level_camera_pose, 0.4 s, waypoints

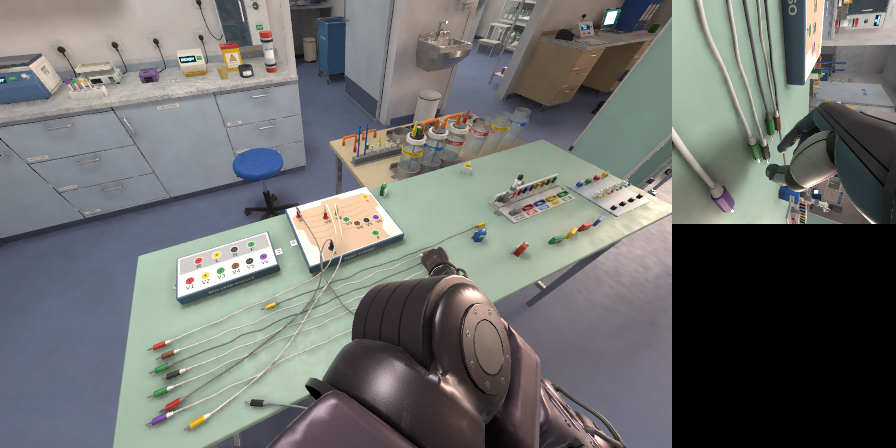R 291 592 376, 64 71 31, -43 0 90, 8, tips 13 25 104, 13 54 105, 5 36 62, -8 34 55, -18 33 50. Base. Head -56 48. Camera 1482, 0 74 67, 100 0 0
R573648344564571531457500590008t500500500i500500500m500500500r500500500l500500500 B500500500 E500500

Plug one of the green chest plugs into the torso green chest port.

R574656345563571531456500590003t500502500i501498500r500500501l500500501
